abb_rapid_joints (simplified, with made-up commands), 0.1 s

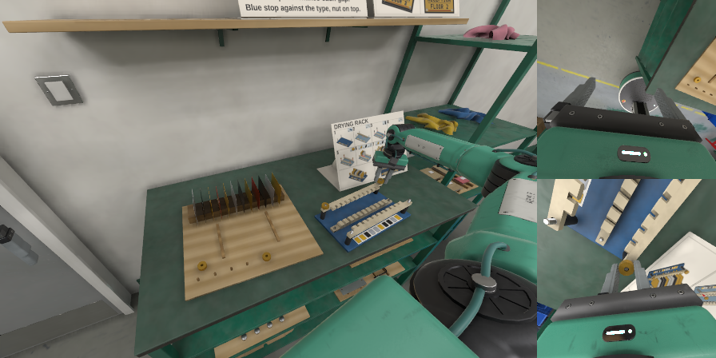R joints 66 84 -77 62 -87 79 -155, 456 -808 88, 0 0 -100, 75 66 0, 27. L joints 98 55 -87 107 97 -98 53, 553 287 264, 0 0 -100, 0 -100 0, 110. Torso joints 626. Base. Head -32 38. Camera 128 -47 629, 67 -41 -62, -53 -85 0
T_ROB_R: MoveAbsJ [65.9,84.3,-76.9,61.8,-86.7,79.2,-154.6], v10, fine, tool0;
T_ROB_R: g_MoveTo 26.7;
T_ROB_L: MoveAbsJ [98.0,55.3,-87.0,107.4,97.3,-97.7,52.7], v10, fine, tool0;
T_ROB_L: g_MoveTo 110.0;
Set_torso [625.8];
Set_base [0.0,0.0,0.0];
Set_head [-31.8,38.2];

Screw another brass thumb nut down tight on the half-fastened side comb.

T_ROB_R: MoveAbsJ [65.7,84.3,-76.8,61.8,-86.6,79.1,-148.9], v10, fine, tool0;
T_ROB_R: g_MoveTo 15.2;
